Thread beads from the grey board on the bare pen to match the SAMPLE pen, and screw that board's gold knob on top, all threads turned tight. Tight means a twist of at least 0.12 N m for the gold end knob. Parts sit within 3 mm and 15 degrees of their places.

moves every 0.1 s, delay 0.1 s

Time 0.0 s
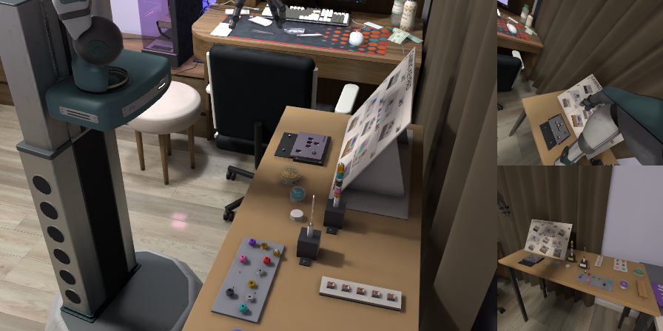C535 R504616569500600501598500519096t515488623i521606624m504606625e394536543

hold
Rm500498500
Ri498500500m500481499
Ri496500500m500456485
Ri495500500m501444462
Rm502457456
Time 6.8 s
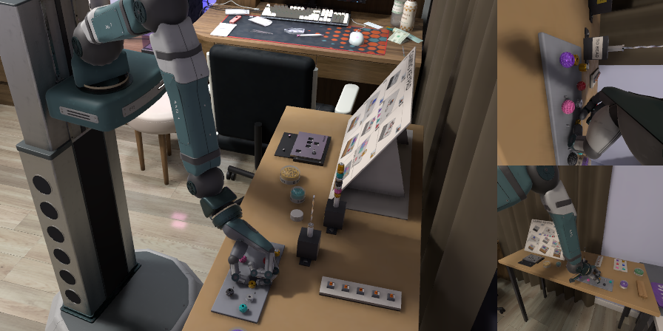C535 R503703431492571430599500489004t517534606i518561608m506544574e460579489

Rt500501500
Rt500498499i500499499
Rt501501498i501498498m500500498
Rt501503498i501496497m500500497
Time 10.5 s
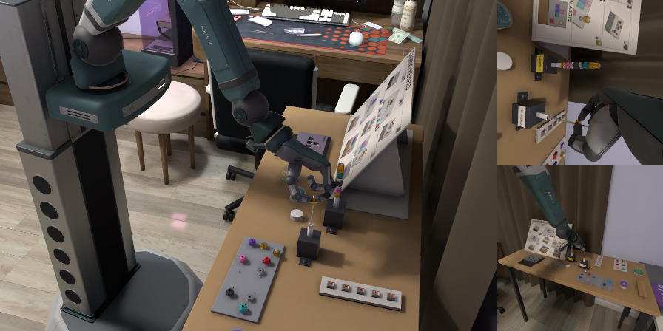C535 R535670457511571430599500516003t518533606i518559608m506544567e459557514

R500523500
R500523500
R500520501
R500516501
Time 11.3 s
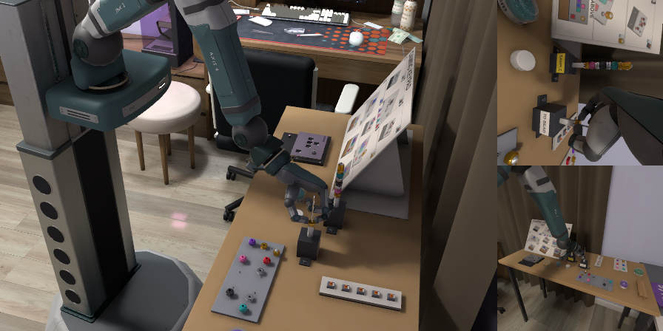C535 R535684457512571430599500516003t518534606i518559608m506544567e466566509

Rm500500501
Ri500499500
Rt500499500i500501500m500500499
Rt500496501i500503500m500500499
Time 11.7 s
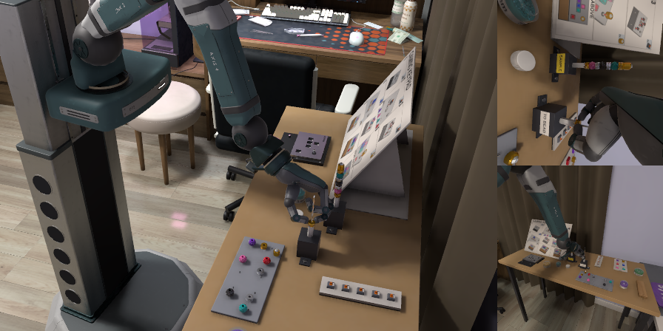C535 R535684457512571430599500516003t518534606i518559608m506544568e466566509

Rt500494501i500505500
Rt500496500i499505500m500500502
Rm500500505
Rm500500506
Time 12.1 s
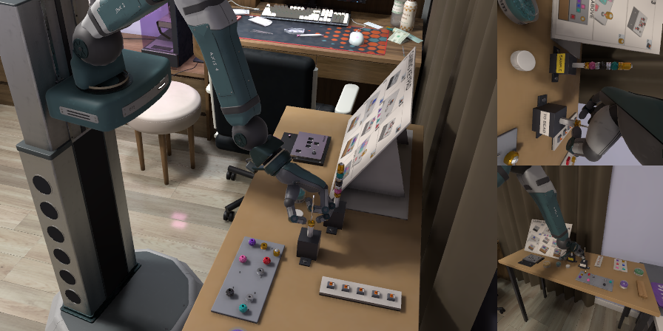C535 R535684457512571430599500516010t518528606i518564608m506544568e466566509

Rm500500505
hold
Rm500500502
hold
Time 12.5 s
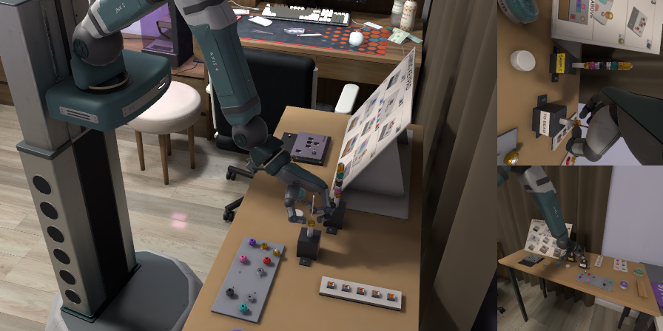C535 R535684457512571430599500516011t518528606i517565608m506544573e466566509

hold
R498496507500499500500
R496493515500498500500
R490494517
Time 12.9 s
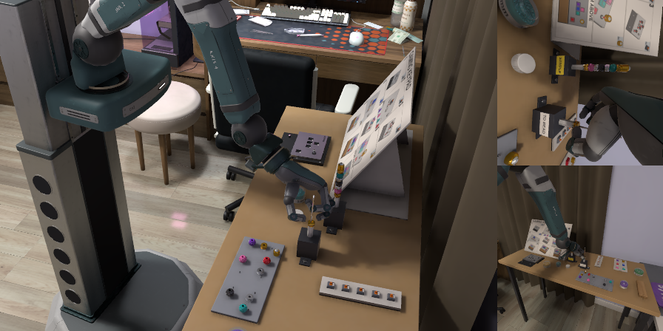C535 R534683459512571430599500517011t518528606i517565608m506543574e466565510

R483496513
R472500501501503500500
R463503488501507500500
R460506482501508501500
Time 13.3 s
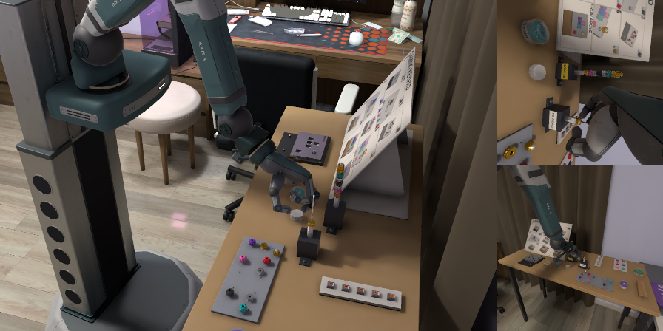C535 R527681463512571431599500516011t518528606i517565608m506543574e462561512

R460508479501509501500
R461510478501510500500
R462513478501510500500
R467518481501508500500
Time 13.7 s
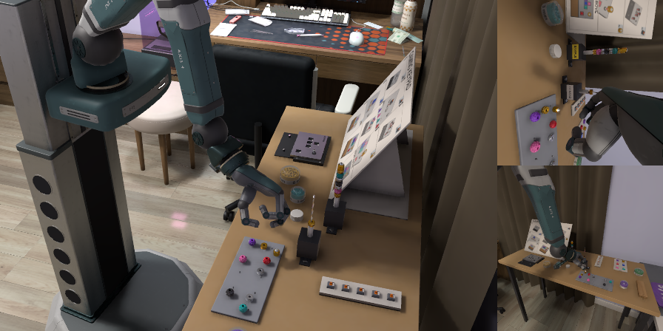C535 R509685455502572431600500503011t518528606i517565608m506543574e458561506

R475522485500506500500
R486522491500503501500
R495519496
R499511499
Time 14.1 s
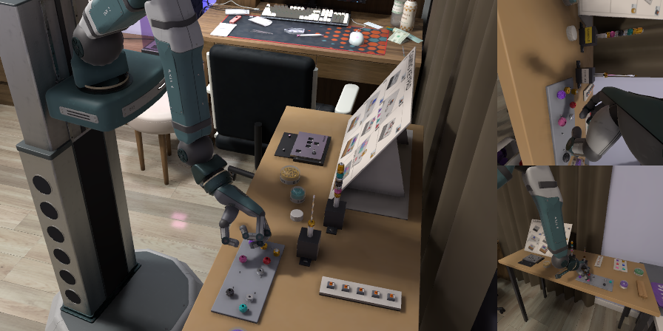C535 R499695448496573432600500494011t518528606i517565608m506543574e458567498

hold
hold
hold
R500505500
R500511500500500499500
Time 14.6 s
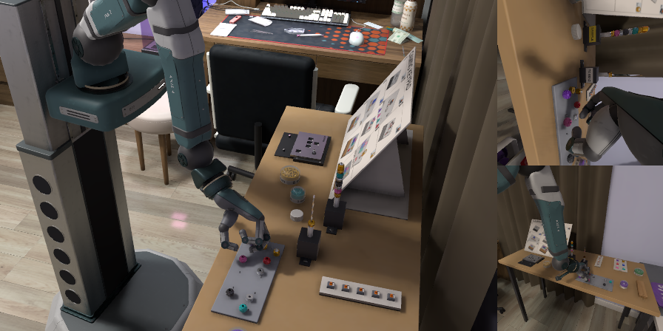C535 R498697448495573432600500494011t518528606i517565608m506543574e459569497

R500513500
R500512500500500500500
R499507500
hold
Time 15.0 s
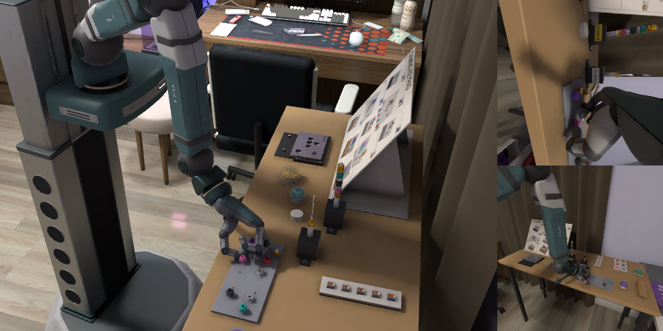C535 R498701448496573432600500493011t518528606i517565608m506543574e461574495

hold
Rt500505500i501494499
hold
Ri501495500
Ri500495500
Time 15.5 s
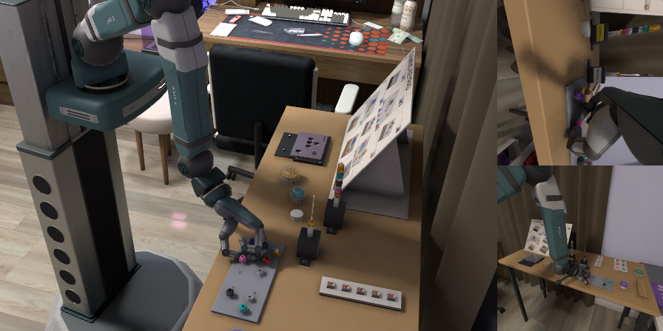C535 R498702448495573432600500493008t518530606i518562608m506543574e461574494

Rt500501500i500495500
Rt500499500i500499500
Rt500500499i500499499m500500499
Rt501503498i501497498m500500497
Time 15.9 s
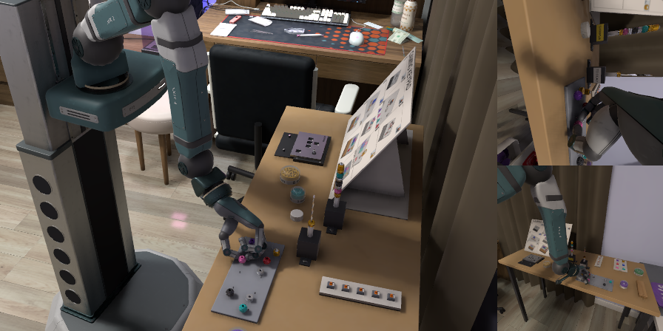C535 R498702448496573432600500494003t518532607i518558608m506543574e461574494

Ri501497498
Rt500504499i501495498m500500497
Rm500500497
Rt500503499m500500497
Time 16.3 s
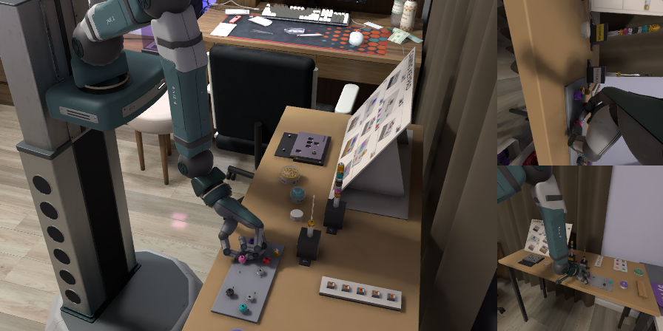C535 R498702448496573432600500493003t518533606i519558608m507544571e461574494

Rt500501499i500497499m500500497
R500499500m500500497
R501493500m500500499
R501484500
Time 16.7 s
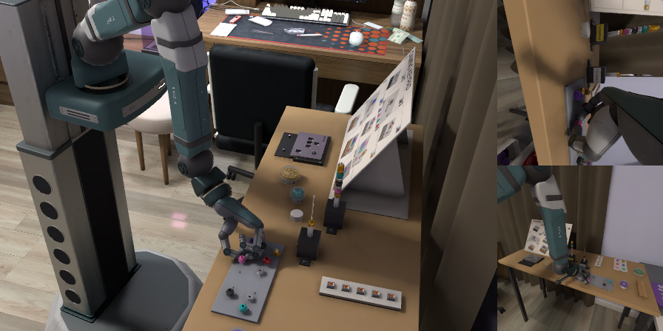C535 R498702448495573432600500494003t518533607i518558608m507544568e461574494

R503473501
R506465502500499500500
R511459503500498500500
R517457504500497500500
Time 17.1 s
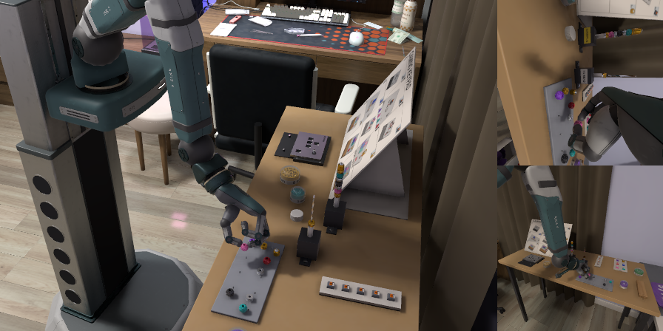C535 R500691449496573432600500494003t518533607i518558609m507544567e457565500

R523459505500496500500
R527462507500495500500
R531465508500494500500
R535468509500494500500
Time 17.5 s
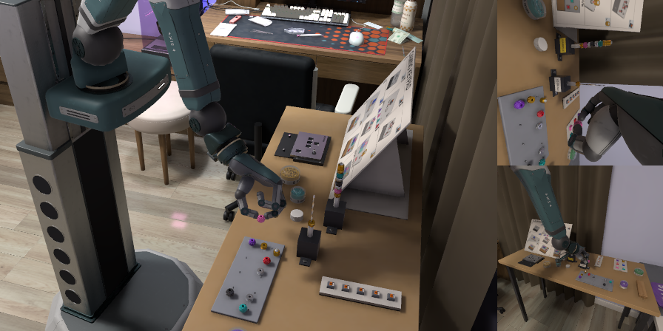C535 R508675451500573431600500500003t518533607i518558609m507544567e451553510

R538471509500494500500
R539475510500494500500
R537484510500494500500
R533493509500495500500
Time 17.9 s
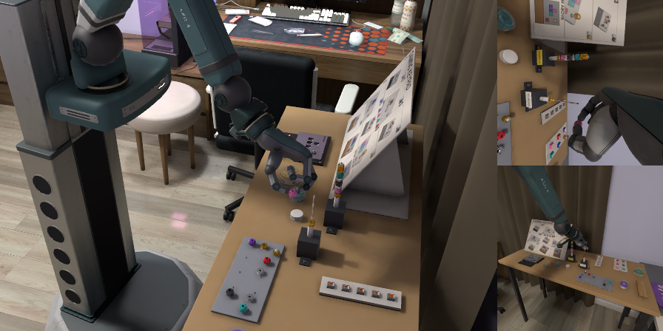C535 R525660455507573432600500510003t518533607i518558609m507544567e450550517

R521504506
R508511503
R502509501
hold
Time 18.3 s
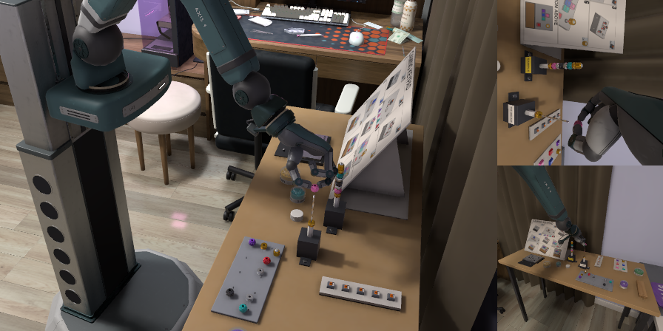C535 R534660457510573432599500515003t518533607i518558609m507544567e454552517

R500500501500500500500
hold
R500500500
R500503501
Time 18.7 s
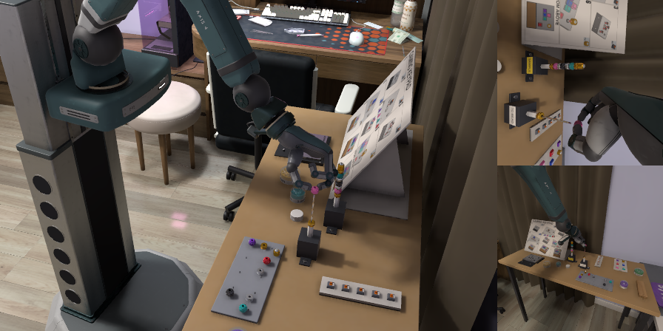C535 R535662458510573432599500515003t518533607i518558609m507544567e455552517

R500506501
R500509501
R500511500
R500517500
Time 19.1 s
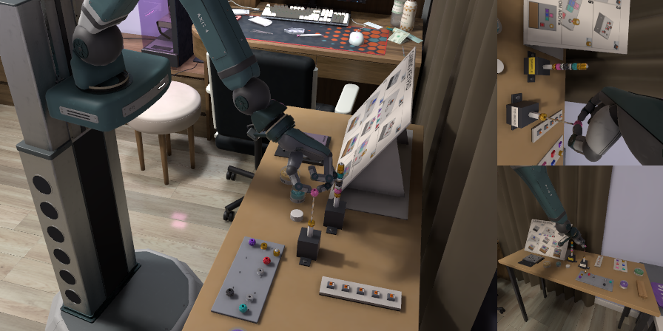C535 R535664458510573433599500515003t518533607i518558609m507544567e456554516

R500523500
R500525500
R500525500
R500522500
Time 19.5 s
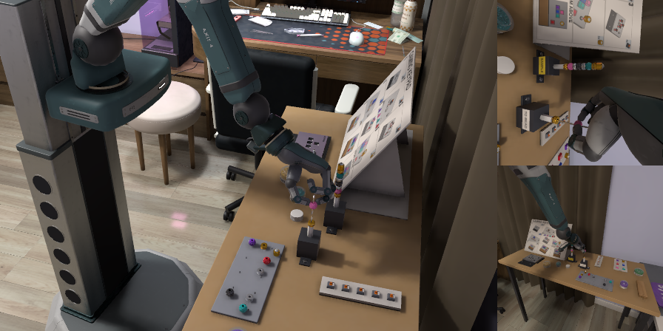C535 R535673458510573433599500515003t518533607i518558609m507544567e460559513

R500519500
R500511500
hold
hold
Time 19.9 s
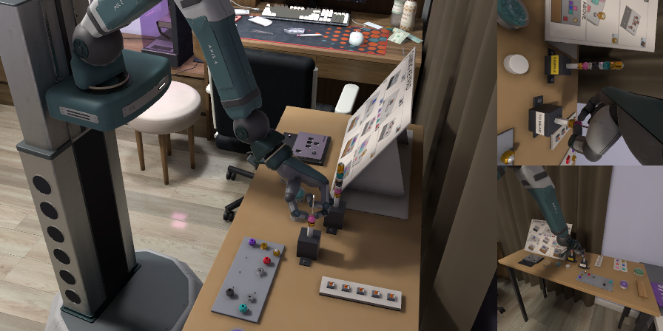C535 R535681458510573433599500515003t518533607i518558609m507544567e464564511

hold
hold
Ri501498499
Rt500499500i500499500
Rt500497500i500502500
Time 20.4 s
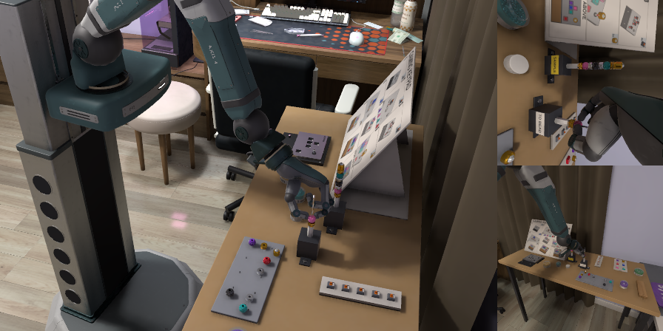C535 R535681458510573433599500515003t518533607i519558609m507544567e464564511

Rt500495502i499505500
Rt500496500i499508499m500500502
Rm500500504
Rt500500499m500500505
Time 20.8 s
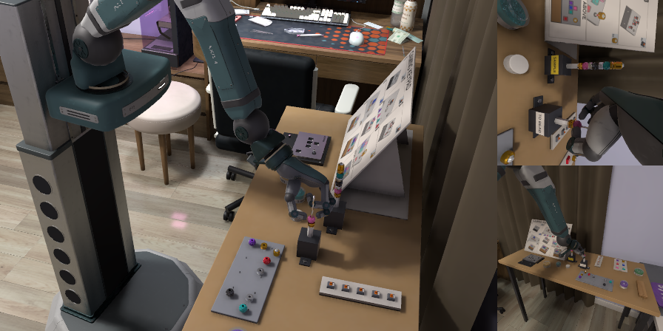C535 R535681458510573433599500515010t518528607i518563608m507544568e464564511

Ri500501500m500500504
Rm500500503
hold
hold
R498497508500499500500
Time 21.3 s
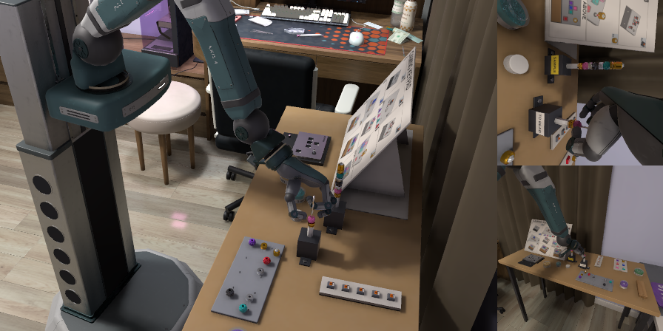C535 R535681458510573433599500515011t518529607i518566608m507543573e464564511

R496494515500498500500m500500501
R489493516
R480495511499500500500
R471501497499503500500
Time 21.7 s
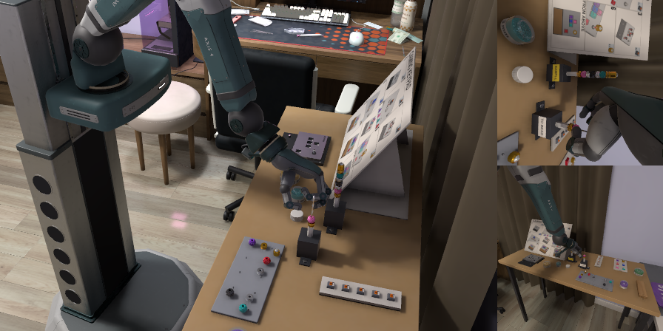C535 R531679463511573433599500517011t518529607i518566608m507543574e463560513

R466506482500507500500
R468510473500508500500
R471512468499508500500
R474515465499508500500
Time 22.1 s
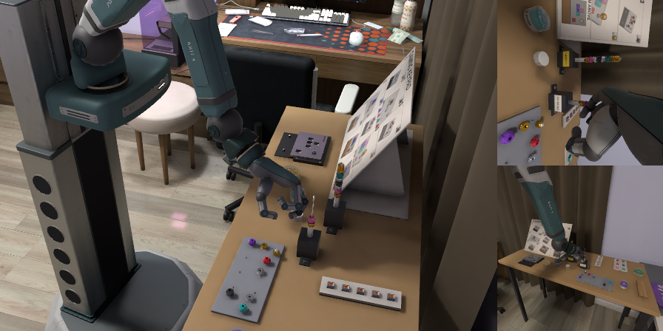C535 R517682455505572431600500507011t518529607i518566608m507543574e459559509

R477517465499508500500
R482522471499506500500
R488526479499504500500
R494524488
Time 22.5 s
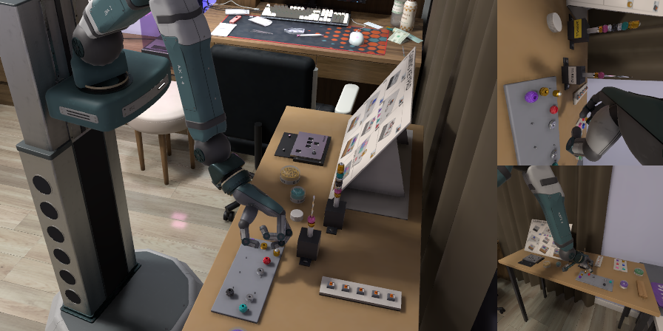C535 R509689443498571430600500498011t518529607i518566608m507543574e458566500

R497519495500501500500
R499510499
R500503501
hold
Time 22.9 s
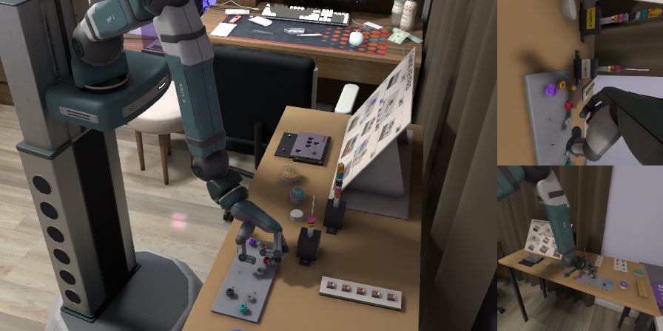C535 R508697440497571430600500495011t518529607i518566608m507543574e461573495

hold
R500505500
R500511500
R500513500
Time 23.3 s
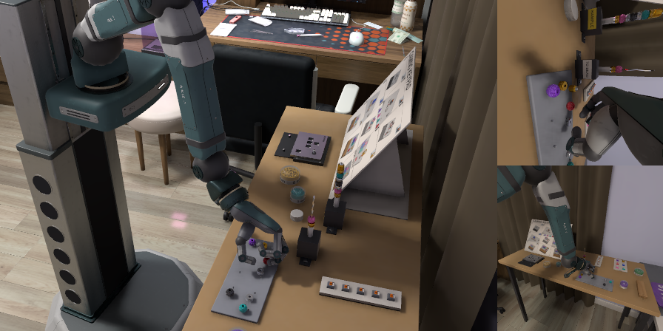C535 R508698440497571430600500495011t518529607i518566608m507543574e461574495

R500512500
R499508500
hold
hold
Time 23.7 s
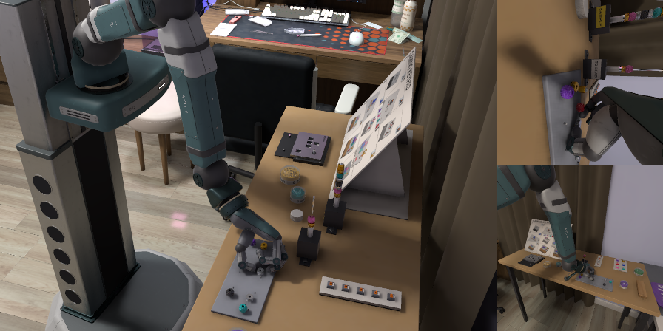C535 R507703440497571430600500495011t518529606i518566608m507543574e463578493

Rt500505500i500495500
hold
Ri501495500
Ri501495500
Ri501495500
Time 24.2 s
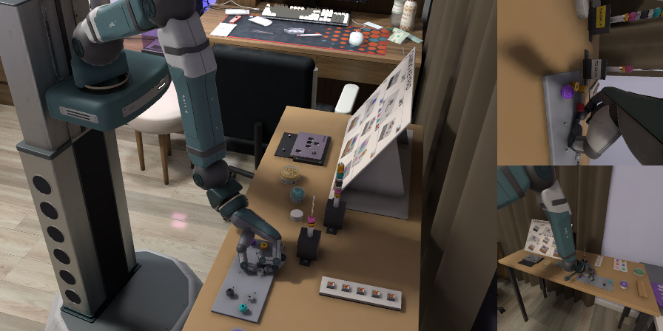C535 R507703440497571430600500495004t517533606i518561608m507543574e463578493

Rt500501500i500495500
Rt500498499i500499499
Rt500501498i500498498m500500498
Rt501503497i501497497m500500497
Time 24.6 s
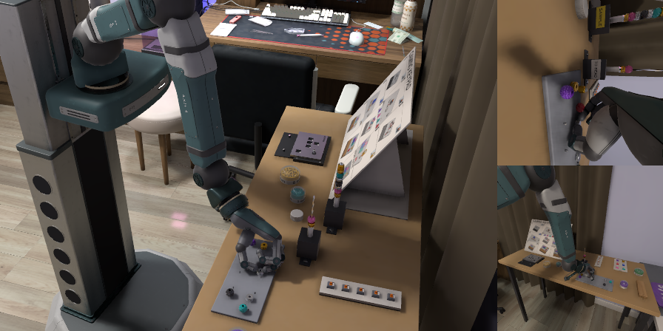C535 R507703440497571430600500495003t517532606i518558608m507543574e463578493

Rt500502499i500498499m500500497
Rm500500497
Rm500500497
Rm500500497
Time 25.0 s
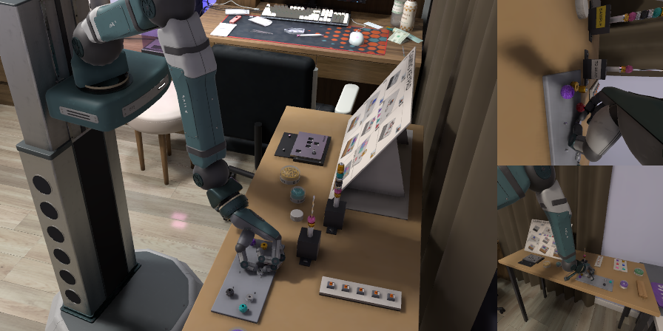C535 R507703440497571430600500495003t518533606i518559608m507543571e463578493

R501499500
R501493500
R500484500
R501474501500499500500
R503466503
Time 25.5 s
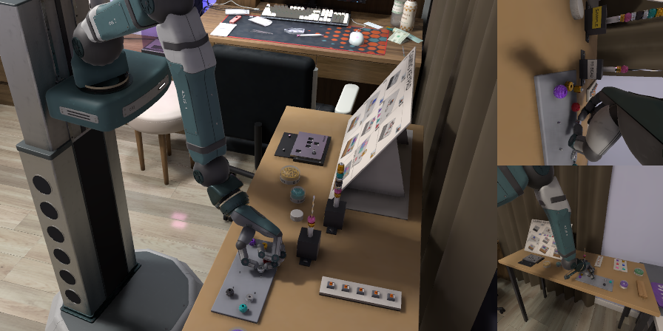C535 R508701440497571430600500495003t518533606i518559608m507543568e462575494

R508459505500498500500
R512457507500497500500
R515458510500496500500
R519459512500496500500
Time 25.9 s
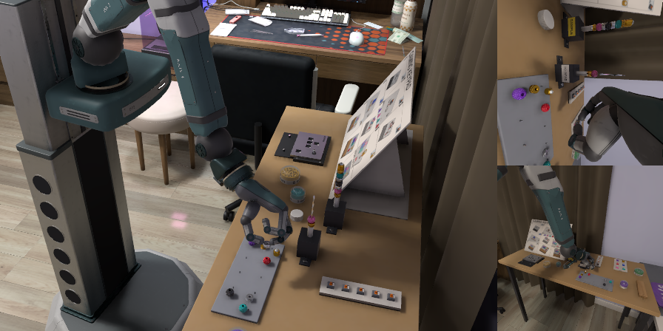C535 R511682442499571430600500498003t518533606i518558608m507543568e456562502

R522461514500495500500
R525464516500494500500
R528468517500494500500
R531473519500494500500
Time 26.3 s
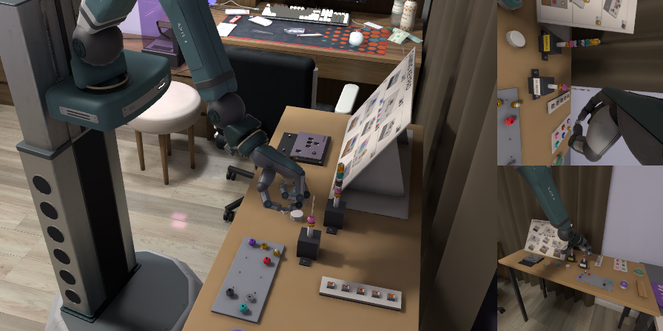C535 R520665448504571430600500506003t518533606i518558608m507543568e451553513

R530485519500494500500
R526498517500495500500
R516509511500497500500
R507514505
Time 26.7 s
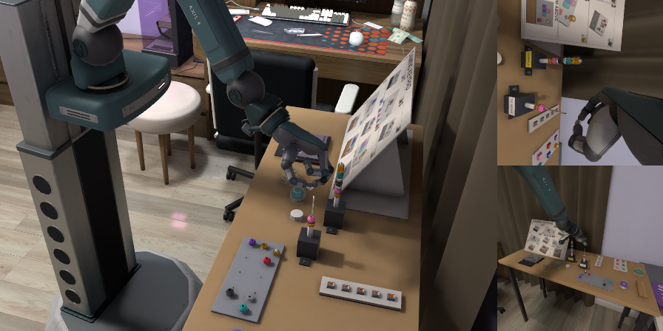C535 R533658456510571430599500515003t518533606i518558608m507543568e452551518

R501510501
R500504501500500500500
hold
hold
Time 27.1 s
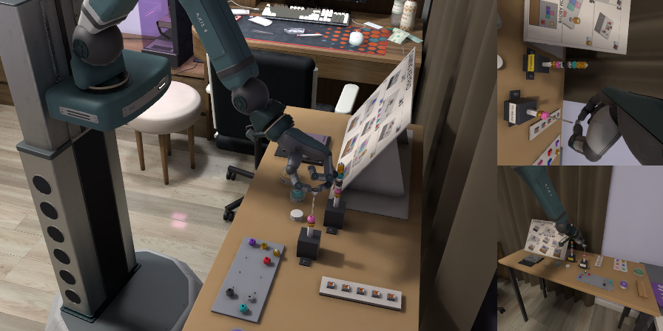C535 R534662457511571431599500516003t518533606i518558608m507543568e455553517

R500502500
R500505499
R500507500
R500508500
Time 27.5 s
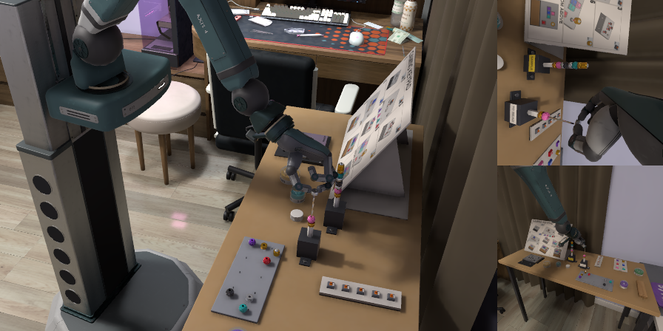C535 R534663457511571431599500516003t517533606i518558608m507543568e456554516

R499513500
R500517500
R500521500
R500522501
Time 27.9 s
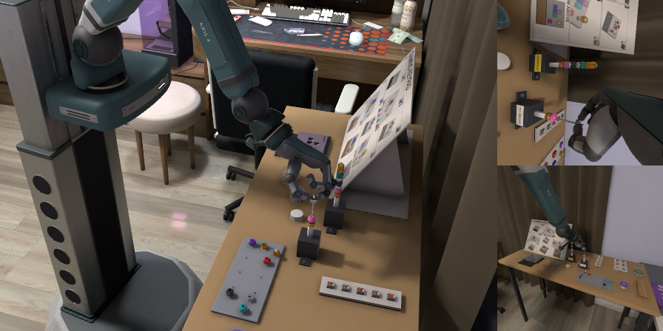C535 R534668457511571431599500516003t517533606i518558608m507543568e458556514

R500520501
R500515501
R500509501
hold
